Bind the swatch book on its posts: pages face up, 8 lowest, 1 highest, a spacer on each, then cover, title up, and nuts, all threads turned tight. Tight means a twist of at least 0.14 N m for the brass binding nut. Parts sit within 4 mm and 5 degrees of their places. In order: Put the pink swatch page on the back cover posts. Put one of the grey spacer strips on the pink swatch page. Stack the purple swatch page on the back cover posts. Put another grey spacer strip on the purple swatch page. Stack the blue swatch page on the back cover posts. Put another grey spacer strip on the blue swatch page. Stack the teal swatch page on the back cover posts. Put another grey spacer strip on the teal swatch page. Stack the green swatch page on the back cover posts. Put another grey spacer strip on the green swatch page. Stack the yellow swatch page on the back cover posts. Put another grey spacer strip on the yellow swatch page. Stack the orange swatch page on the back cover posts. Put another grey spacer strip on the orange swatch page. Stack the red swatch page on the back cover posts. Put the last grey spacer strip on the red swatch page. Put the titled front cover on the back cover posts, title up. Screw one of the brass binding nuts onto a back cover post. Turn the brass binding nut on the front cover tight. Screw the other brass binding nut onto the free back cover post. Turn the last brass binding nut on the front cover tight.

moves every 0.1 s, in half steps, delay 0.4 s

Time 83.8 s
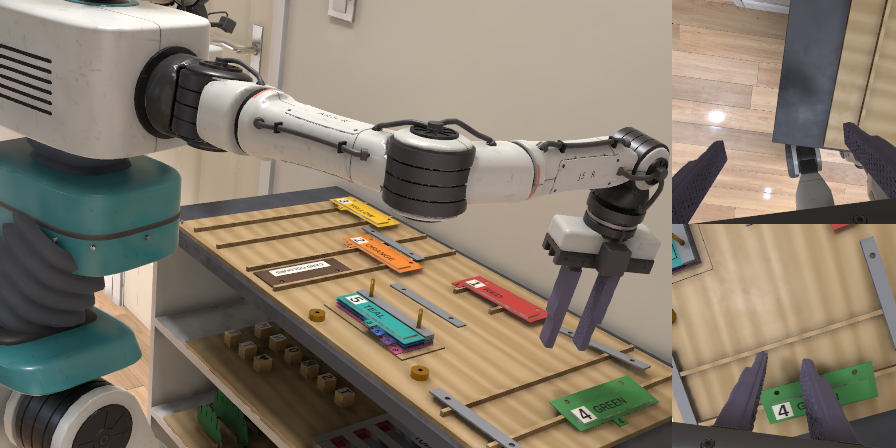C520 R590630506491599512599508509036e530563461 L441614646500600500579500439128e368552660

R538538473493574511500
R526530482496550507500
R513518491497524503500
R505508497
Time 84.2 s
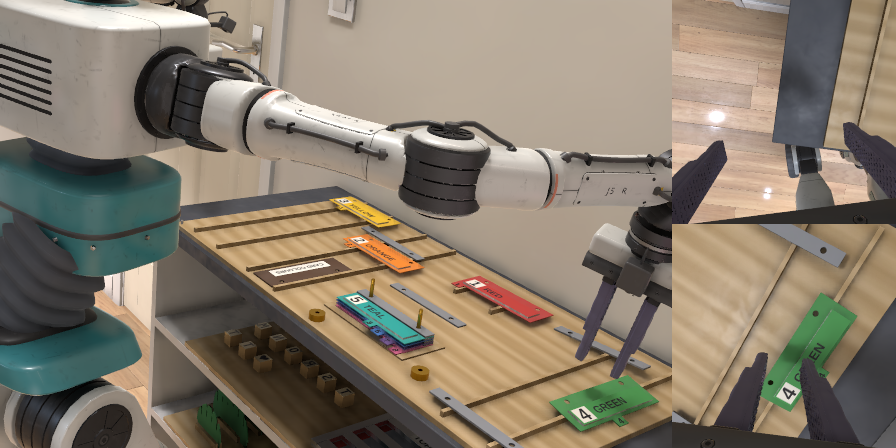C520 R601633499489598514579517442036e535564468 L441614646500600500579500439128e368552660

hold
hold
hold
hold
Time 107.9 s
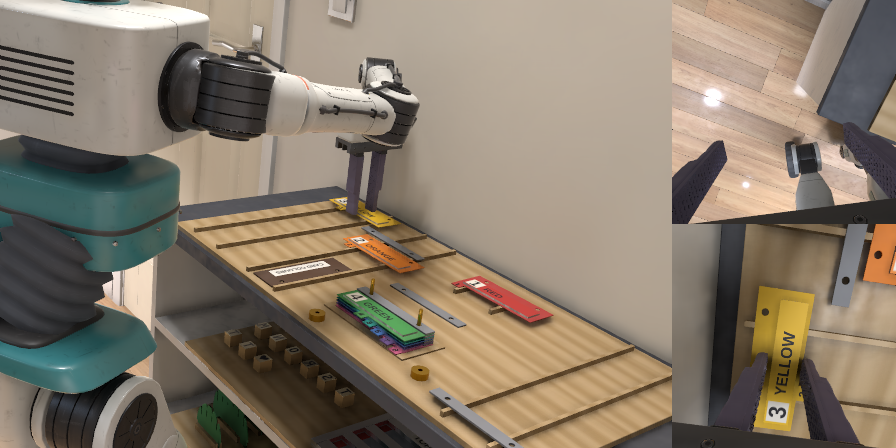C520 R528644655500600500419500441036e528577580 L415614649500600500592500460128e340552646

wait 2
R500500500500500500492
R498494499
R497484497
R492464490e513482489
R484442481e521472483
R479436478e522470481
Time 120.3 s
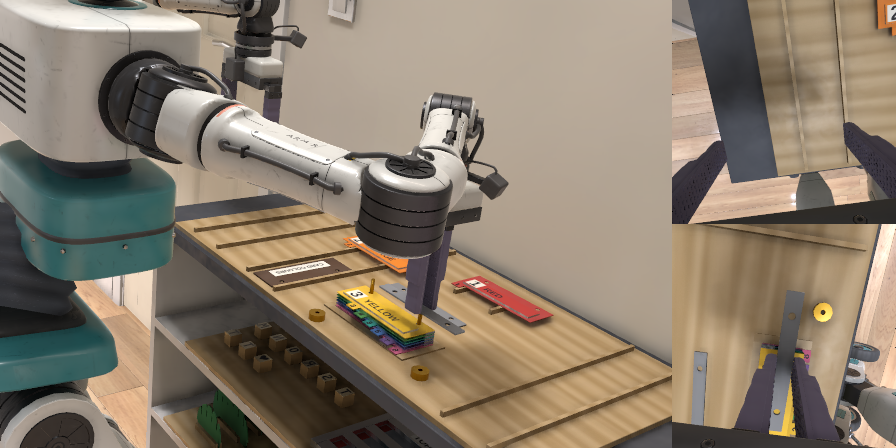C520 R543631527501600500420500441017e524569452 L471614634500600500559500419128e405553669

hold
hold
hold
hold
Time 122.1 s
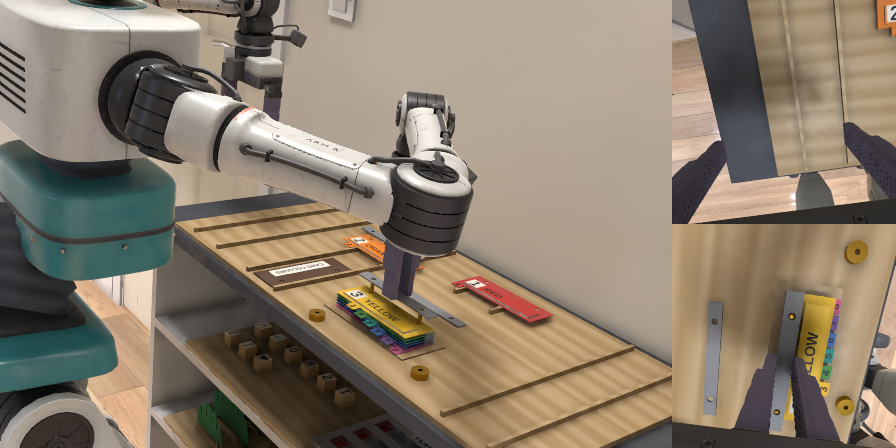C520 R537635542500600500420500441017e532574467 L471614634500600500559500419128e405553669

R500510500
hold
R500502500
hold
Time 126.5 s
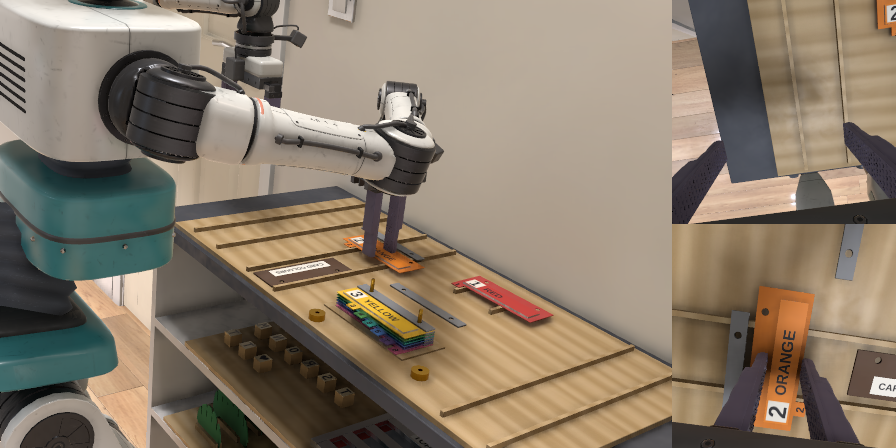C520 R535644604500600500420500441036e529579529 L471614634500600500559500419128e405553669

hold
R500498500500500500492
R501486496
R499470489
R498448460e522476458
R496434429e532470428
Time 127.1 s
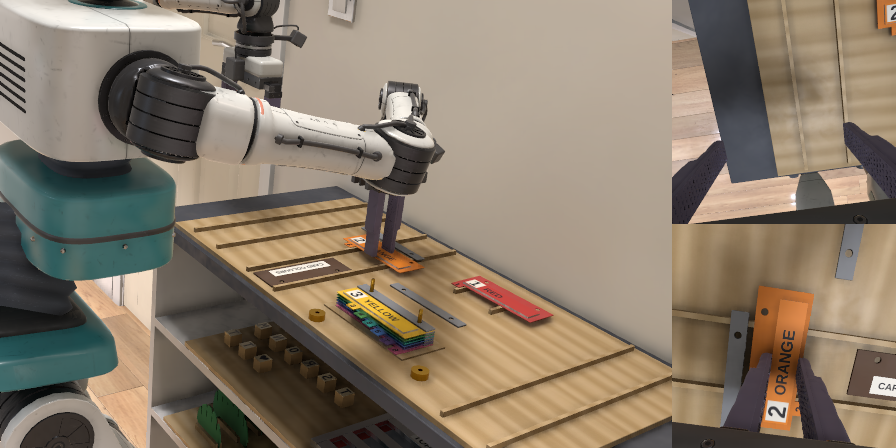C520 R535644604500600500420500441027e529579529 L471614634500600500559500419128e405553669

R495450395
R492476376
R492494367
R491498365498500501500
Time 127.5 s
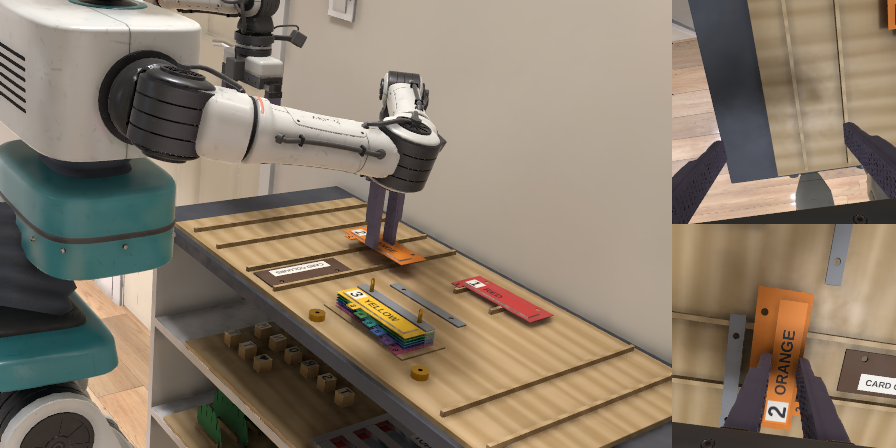C520 R534637600500600500420500441027e531576525 L471614634500600500559500419128e405552669

R491502365
R492504367
R493508380
R494512399
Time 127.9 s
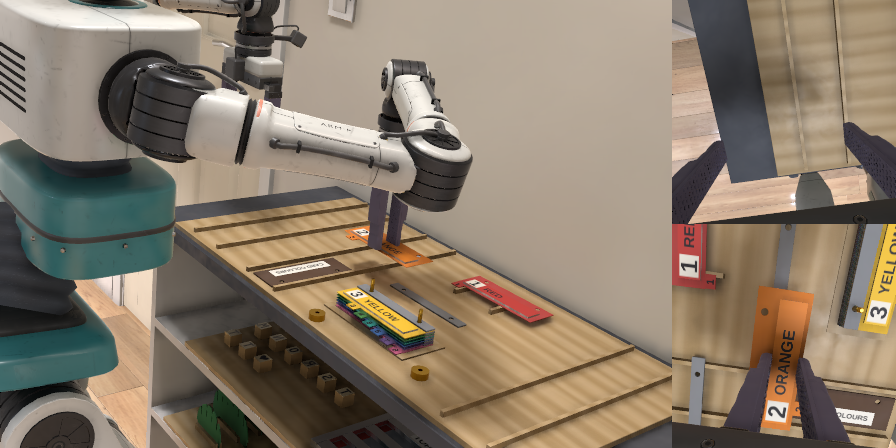C520 R533630575500600501420501441027e537575500 L471614634500600500559500419128e405552669

R494510436
R497506472
R500502492
R501502498
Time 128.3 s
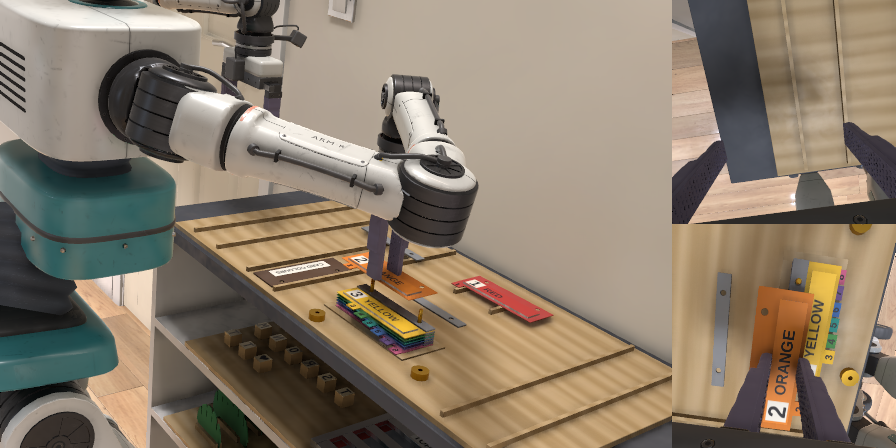C520 R532631547500600501419501441027e533574472 L471614634500600500559500419128e405552669

hold
hold
hold
hold
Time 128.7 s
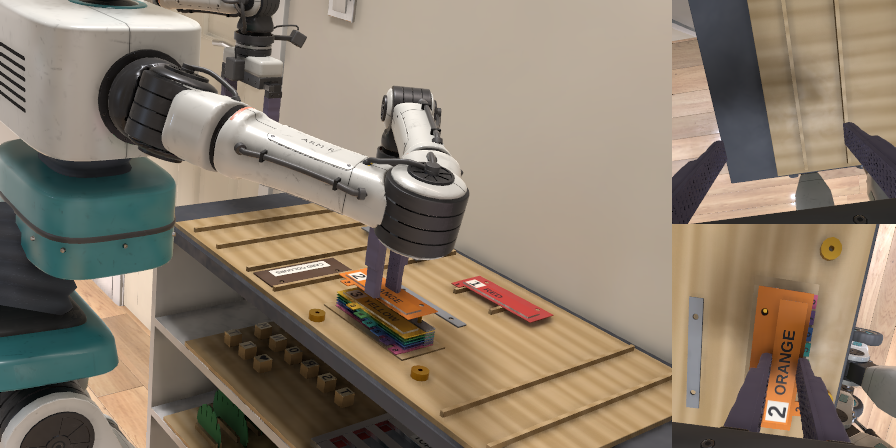C520 R531632538500600500420500441027e530573463 L471614634500600500559500419128e405552669

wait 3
R500502500
R500506500
R500510500
R500512500
R500512500e500496500
R500512500
R500510500
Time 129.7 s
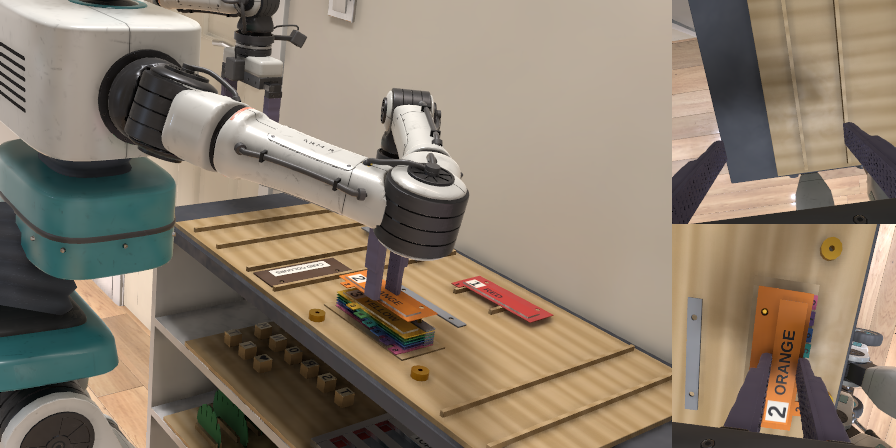C520 R531633538500600500420500441027e530574463 L471614634500600500559500419128e405552669

R500512500
R500512500
R500510500
R500506500
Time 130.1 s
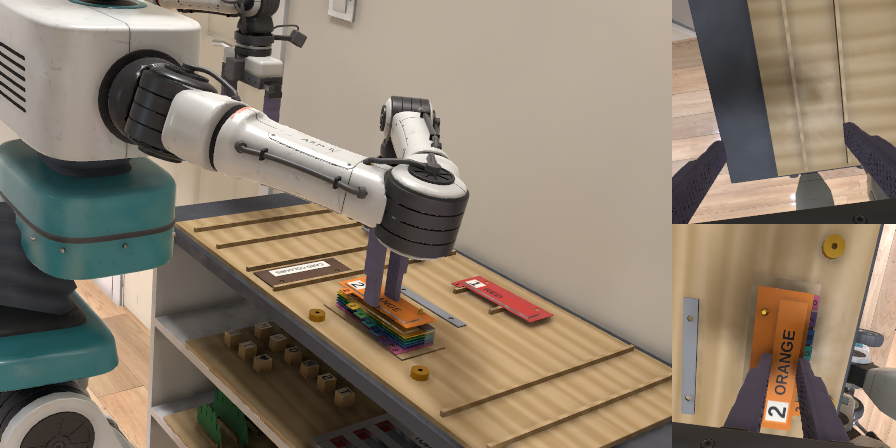C520 R531636538500600500420500441027e530574463 L471614634500600500559500419128e405552669

hold
hold
hold
R500500500500500500510
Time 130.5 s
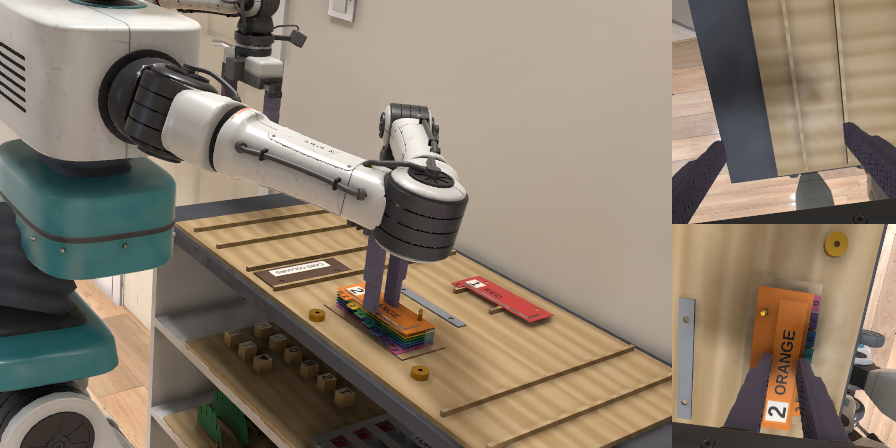C520 R531638538500600500420500441027e530574463 L471614634500600500559500419128e405552669

R500500500500500500508
hold
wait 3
R499492502
R502482509
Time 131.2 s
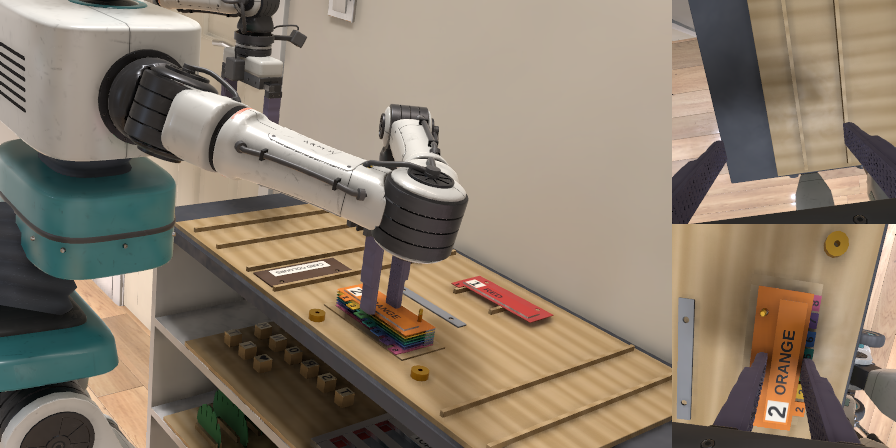C520 R531639538500600500420500441035e530575463 L471614634500600500559500419128e405552669

R504470532
R509462567
R513466597
R515484616
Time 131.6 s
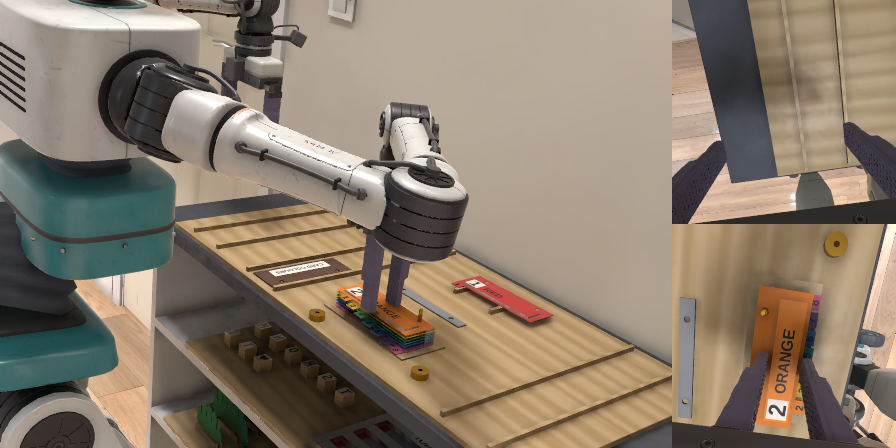C520 R531637539500600500420500441035e530574463 L471614634500600500559500419128e405552669

R516498624500502500500
R515500628
R517500629e497492621
R518504627e486486621
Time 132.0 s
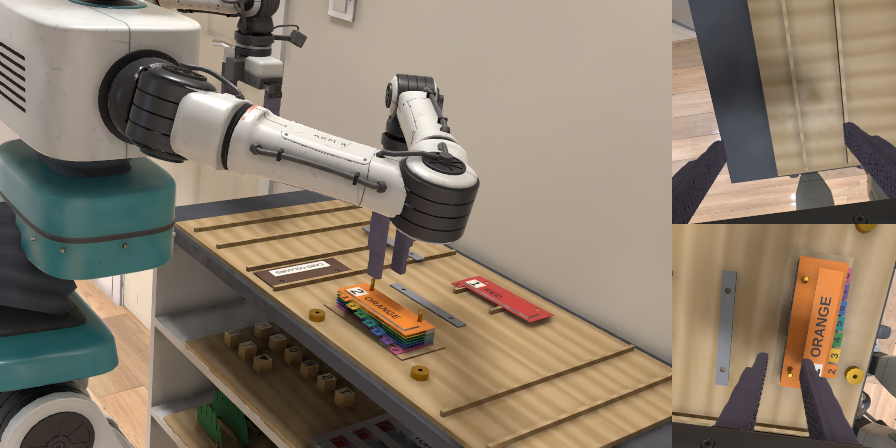C520 R534630555499600500420499441035e535574477 L471614634500600500559500419128e405552669

R518512627
R518524627
R518534619
R516538604
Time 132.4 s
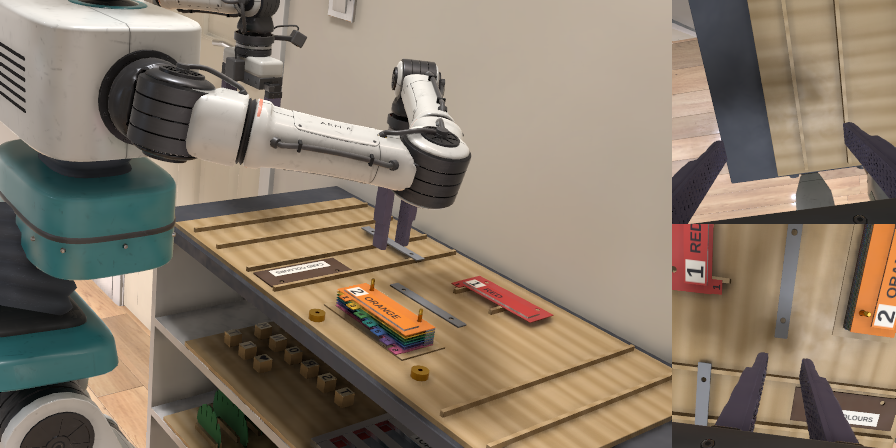C520 R537630583499600499419498441035e537574506 L471614634500600500559500419128e405552669

R513534576
R510524542
R508514517
hold
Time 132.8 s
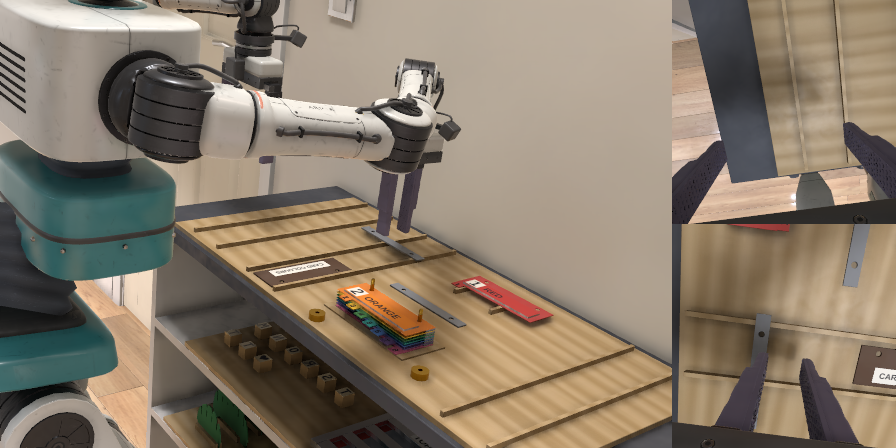C520 R540636609498600499419498441035e527573534 L471614634500600500559500419128e405552669

hold
hold
hold
R500500500
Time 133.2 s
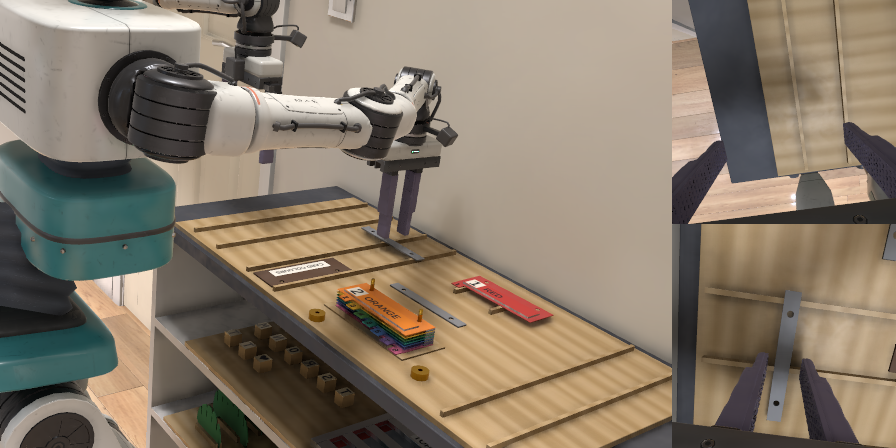C520 R541640618499600500419499441035e518573546 L471614634500600500559500419128e405553669

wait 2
R500506500
R500512500
R500516500
R500516500
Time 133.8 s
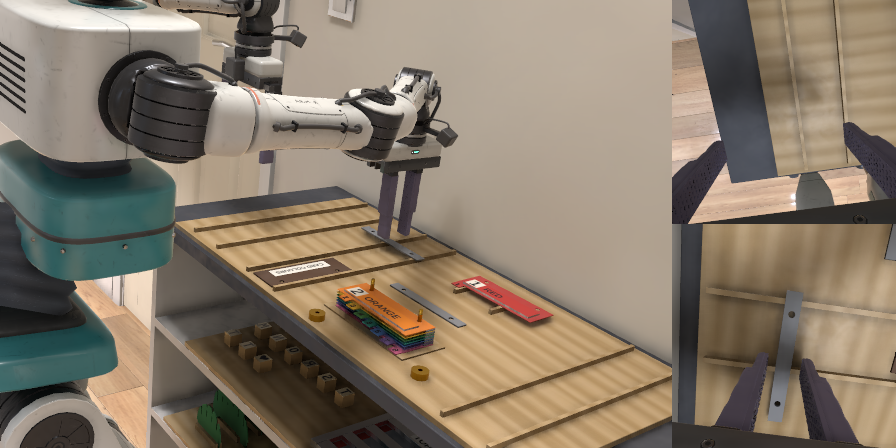C520 R541640618500600500419500441035e519573546 L471614634500600500559500419128e405553669

R500512500
R500508500
hold
hold
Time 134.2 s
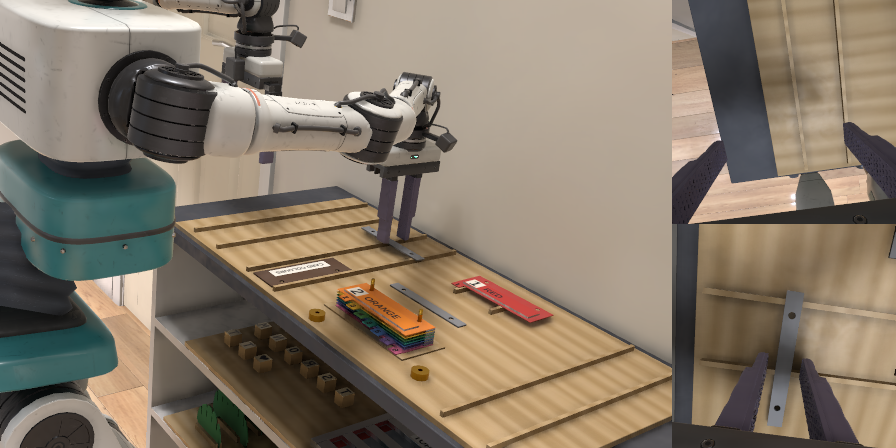C520 R541643618500600500419500441035e519574546 L471614634500600500559500419128e405553669

hold
R500500500500502500477
hold
hold
hold
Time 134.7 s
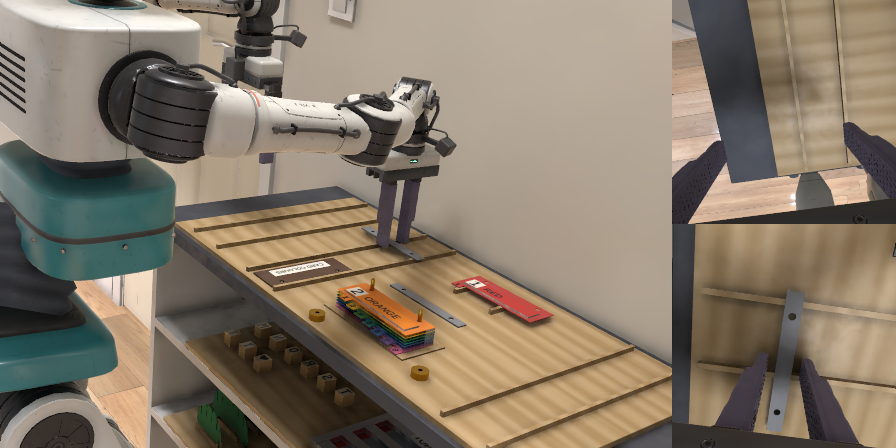C520 R541644618500600500419500441035e518575546 L471614634500600500559500419128e405553669

hold
hold
R498494499
R499482498500498500492
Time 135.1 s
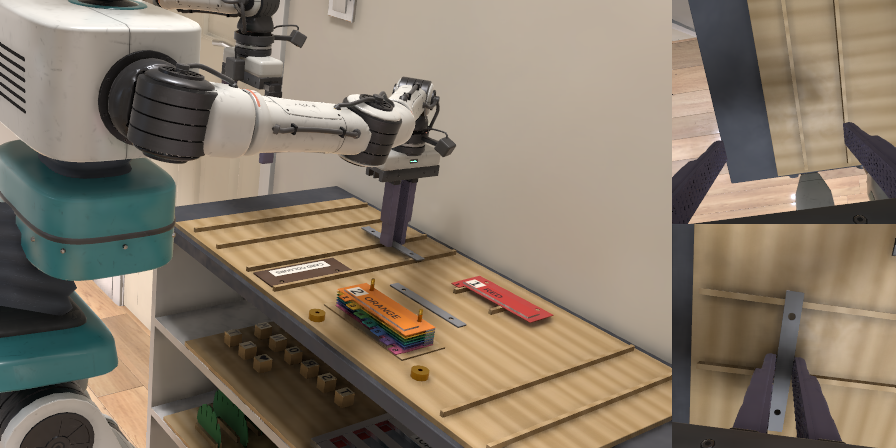C520 R541644618500600500419500442017e518575546 L471614634500600500559500419128e405553669

R499460479
R499438450500500500500
R497440418e562480409
R494460391e561492382
R492482374
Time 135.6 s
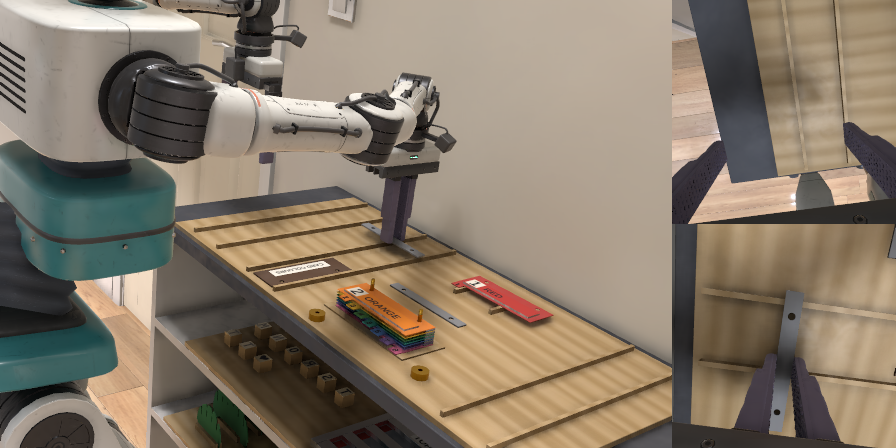C520 R541641617500600500419500441017e519575546 L471614634500600500559500419128e405553669

R491494371
R493500372
R493502372
R491502371
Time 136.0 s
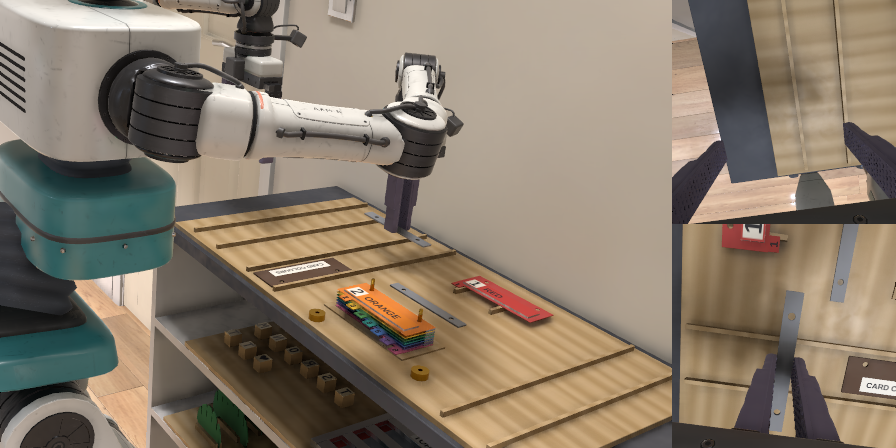C520 R540631598501600501419502441017e531572526 L471614634500600500559500419128e405552669

R491504371
R493506380
R495512395498498501500
R495514424
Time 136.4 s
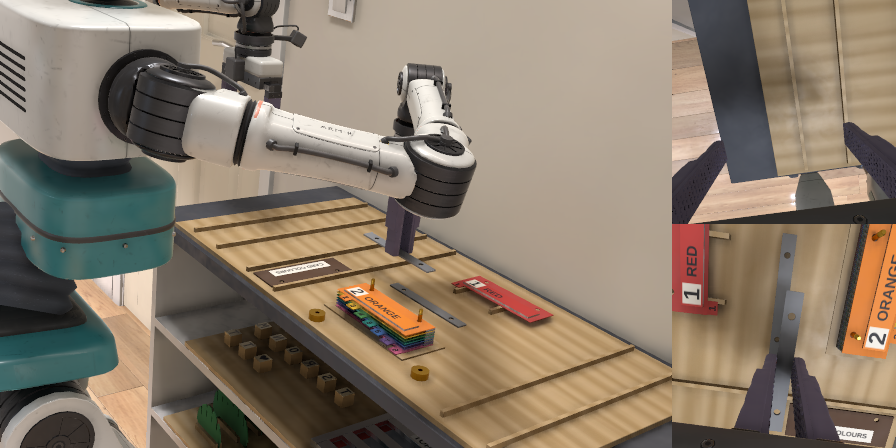C520 R539630570501600501419501441017e537575498 L471614634500600500559500419128e405552669

R498508460
R500504485
hold
hold
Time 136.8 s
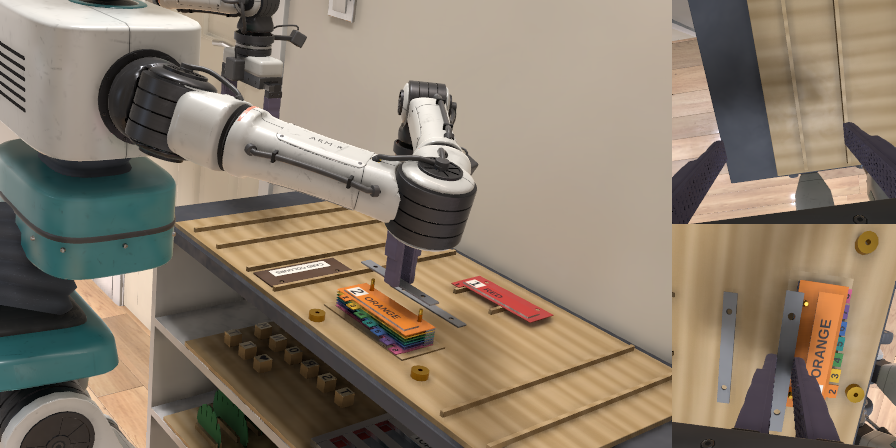C520 R538632545500600500419501441017e533574473 L471614634500600500559500419128e405552669

hold
hold
hold
hold
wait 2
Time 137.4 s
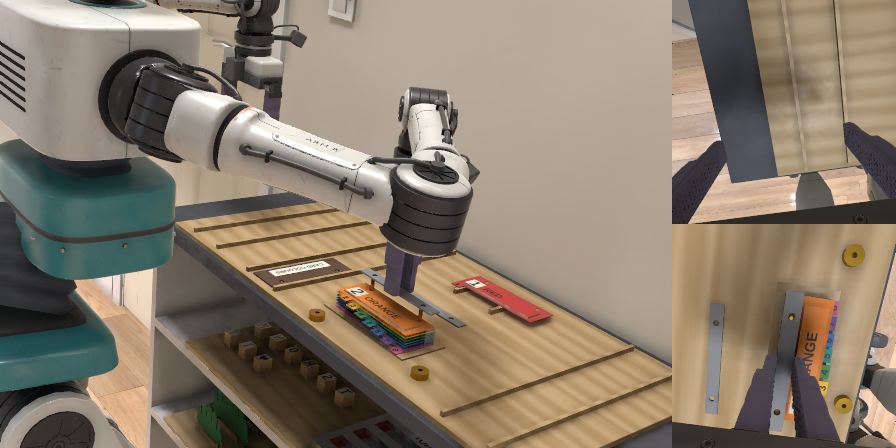C520 R538633542500600500419500441017e532574468 L471614634500600500559500419128e405552669

R497500503
R497504503e502492501
R498508501e501496498
R498510499
R500512500
R500512500
R500512500
R500512500
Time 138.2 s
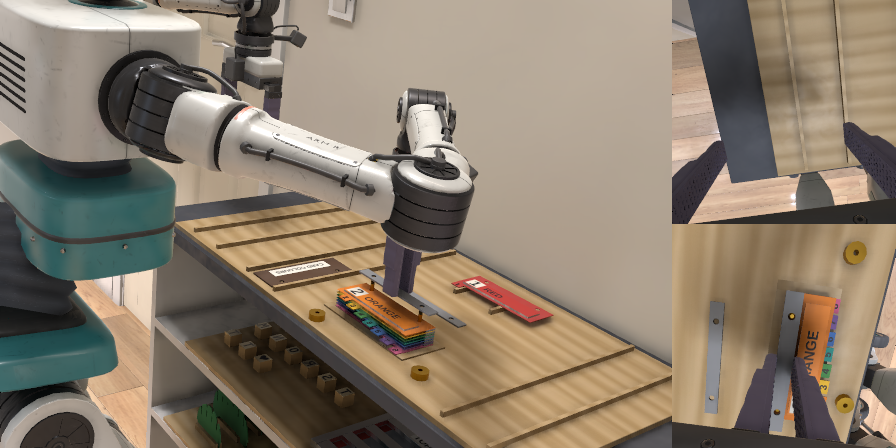C520 R537634542500600500419500441017e532574468 L471614634500600500559500419128e405553669

R500510500
R500506500
hold
hold
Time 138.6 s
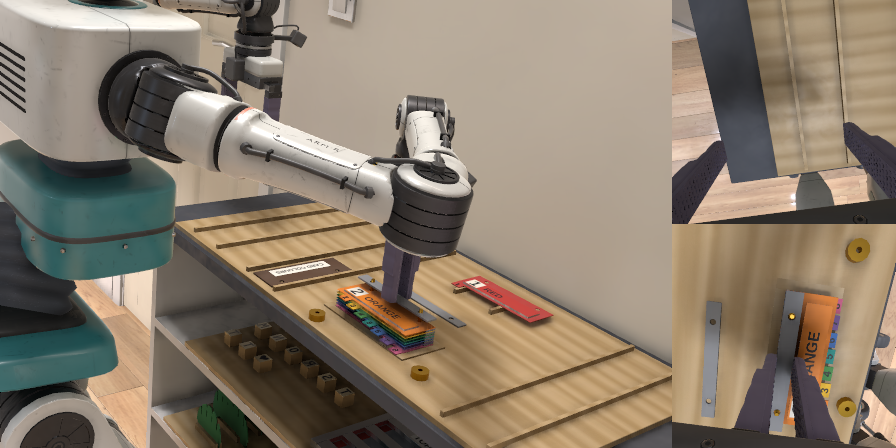C520 R537636542500600500419500441017e532575468 L471614634500600500559500419128e405552669

R500500500500500500519
hold
hold
hold
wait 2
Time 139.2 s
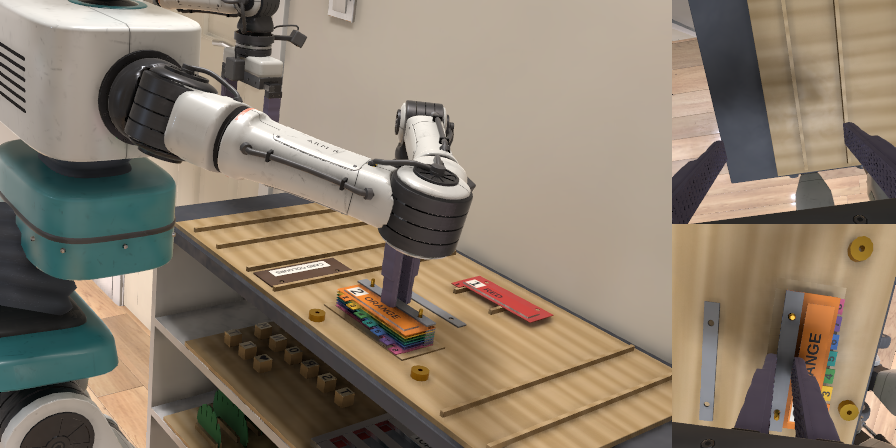C520 R537638542500600500419500441017e532575468 L471614634500600500559500419128e405552669

R500498500
R506488502
R516476509
R543468526
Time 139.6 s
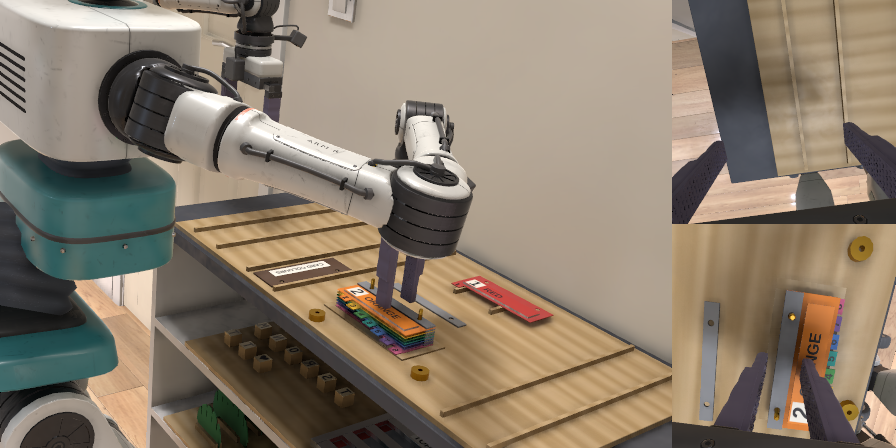C520 R537638542500600500419500441036e532575468 L471614634500600500559500419128e405552669

R571466544
R595480556500498500500
R605498563
R611516565501498498500e515496591
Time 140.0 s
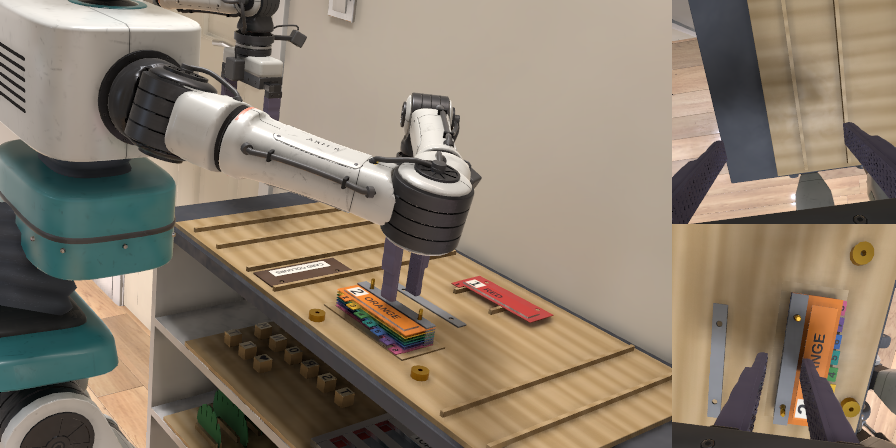C520 R540634544500600500419500441036e532574469 L471614634500600500559500419128e405552669

R609530564e509494598
R600536558501498496500
R584538549
R554530531
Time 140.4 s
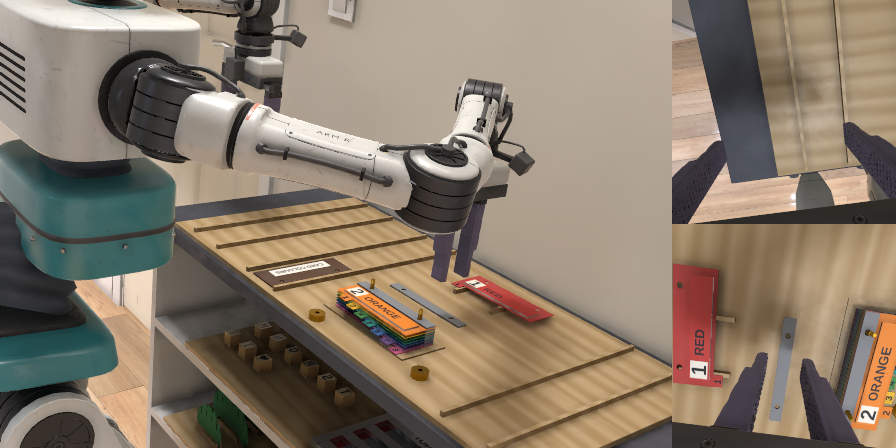C520 R561631557499600500420499440036e536574484 L471614634500600500559500419128e405552669

R525518513
hold
hold
hold
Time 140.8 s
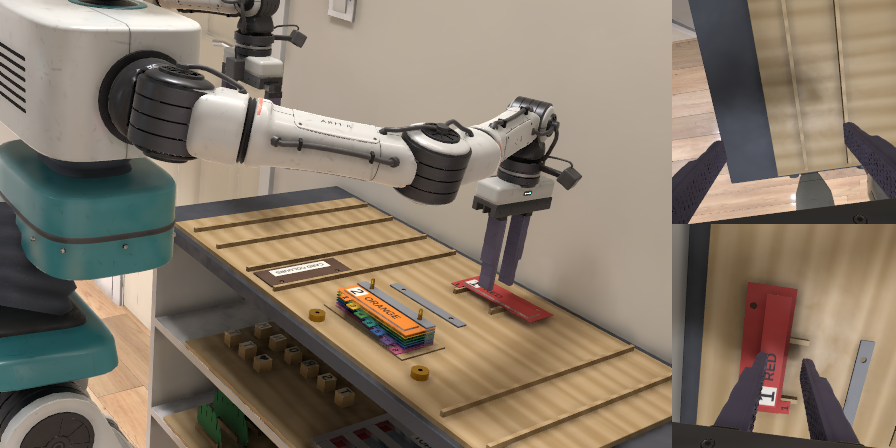C520 R580639568499600500421499439036e537573506 L471614634500600500559500419128e405552669

hold
hold
R502506501
R502514501
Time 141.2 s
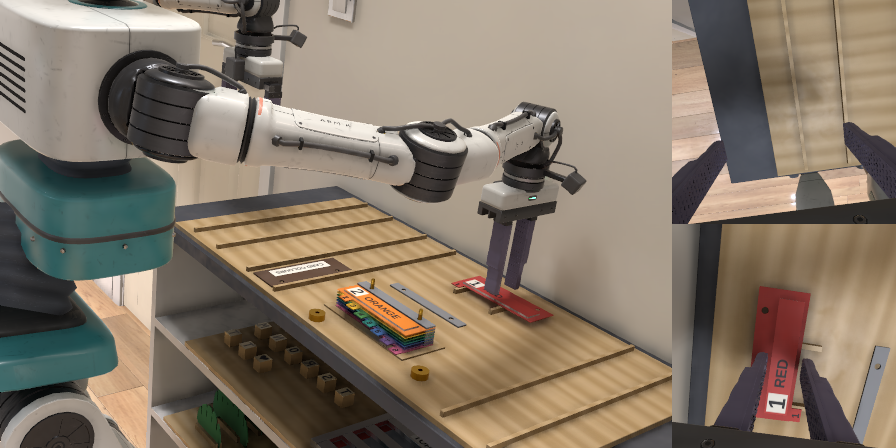C520 R582640569500600500421500439036e536574510 L471614634500600500559500419128e405552669

R499516502
R500514500
R500512500
R500508500
hold
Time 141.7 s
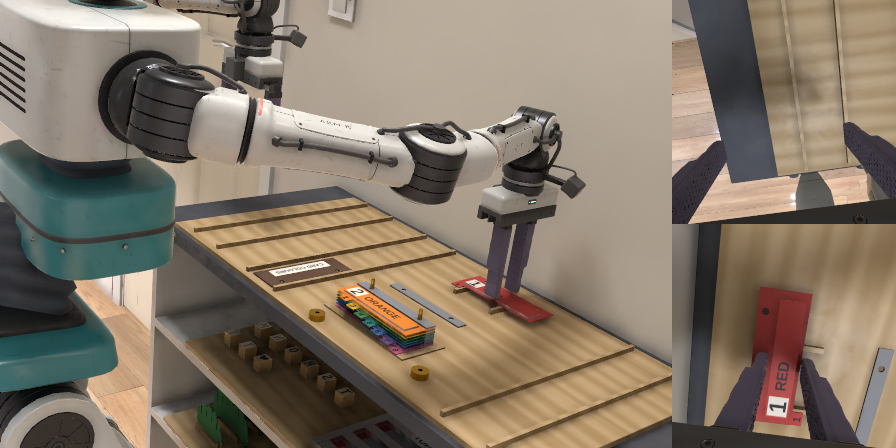C520 R582642569500600500421500439036e536574510 L471614634500600500559500419128e405552669

hold
R500500500500500500486
hold
hold
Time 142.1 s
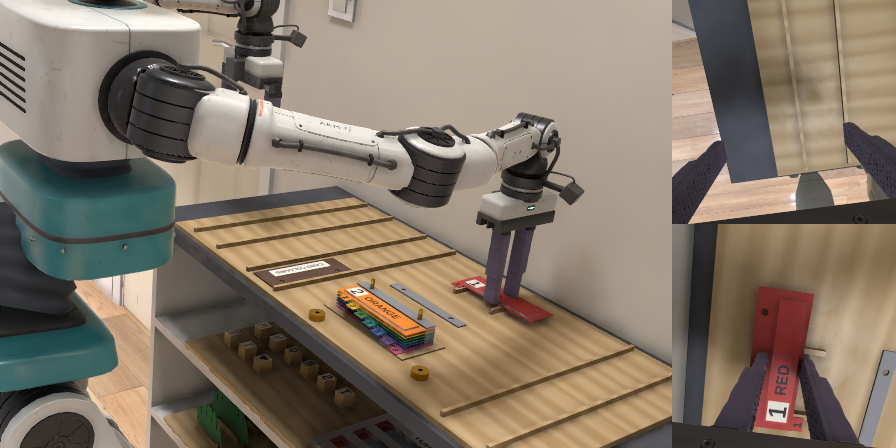C520 R582644569500600500421500439036e536576510 L471614634500600500559500419128e405552669

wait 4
R498488499500500500492
R493474496
R472452482
R447438467
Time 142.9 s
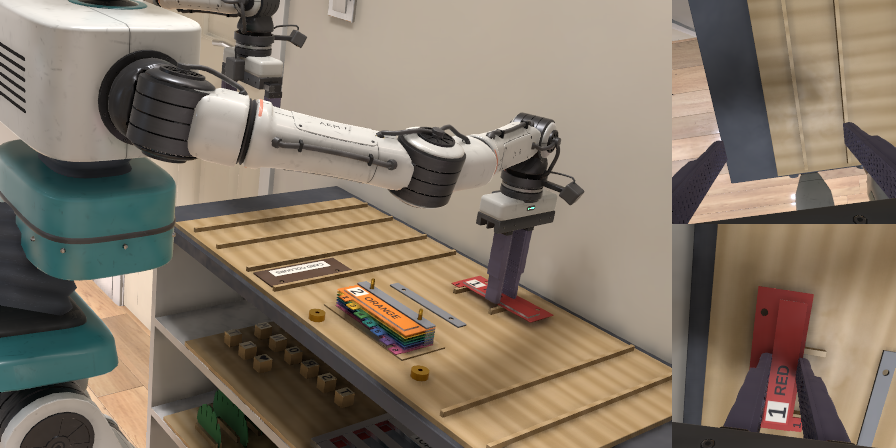C520 R582644569500600500421500439027e536576510 L471614634500600500559500419128e405552669

R422446452
R404468441e498494400
R395488435499502504500e491498402
R391498434e485502409
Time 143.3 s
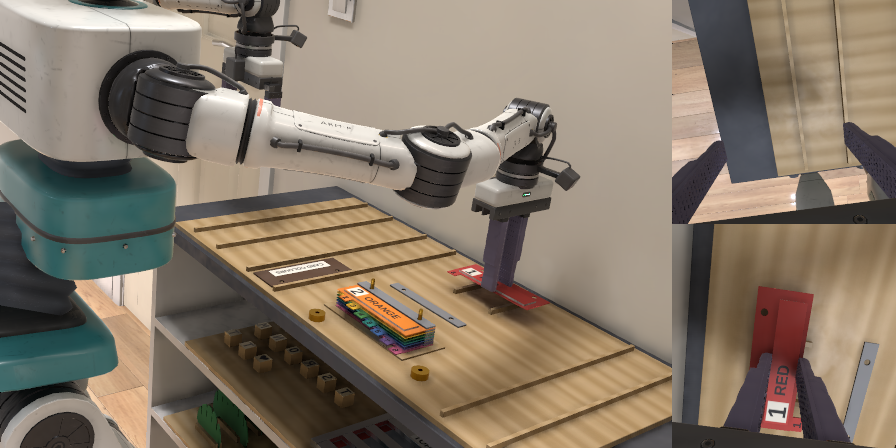C520 R578636567501600500421501439027e537574505 L471614634500600500559500419128e405552669

R391502434499502504500
R395504435
R408508442
R423512455
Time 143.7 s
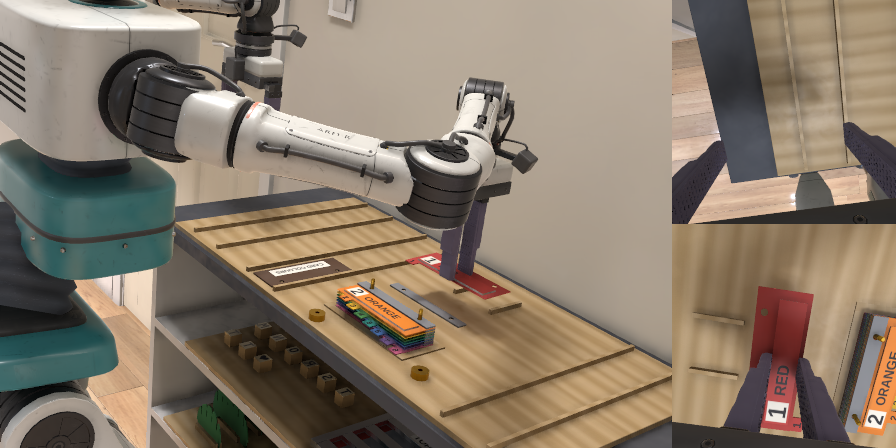C520 R557630554501600501420502440027e536573484 L471614634500600500559500419128e405552669

R451510473
R478506488499502502500
hold
hold
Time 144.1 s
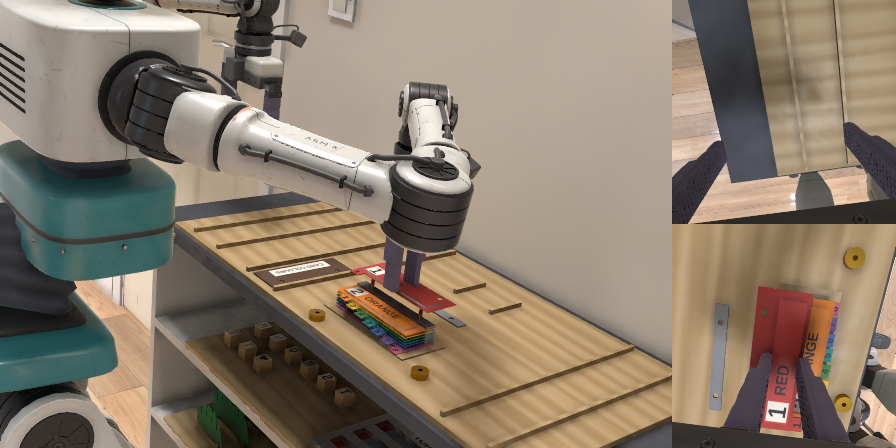C520 R536631541501600501420501440027e532573467 L471614634500600500559500419128e405553669

hold
hold
hold
hold
hold
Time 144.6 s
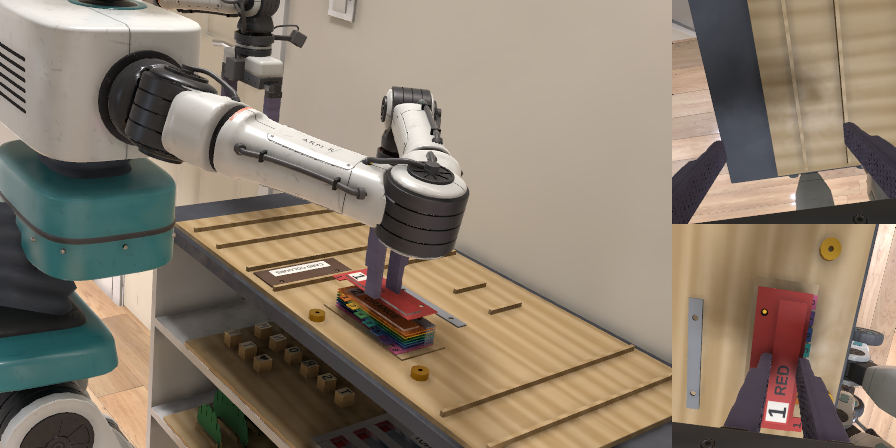C520 R531632538500600500419500441027e530573463 L471614634500600500559500419128e405553669

hold
R500500500501500498500
R500504500
R500508500
R500510500
R500512500
R500512500
R500512500
R500512500
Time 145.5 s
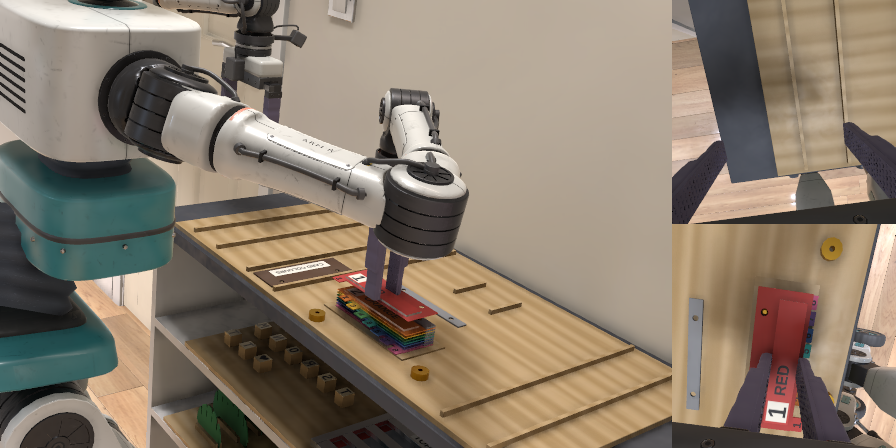C520 R532633538501600501419501441027e530573463 L471614634500600500559500419128e405553669

R500510500
R500506500
hold
hold
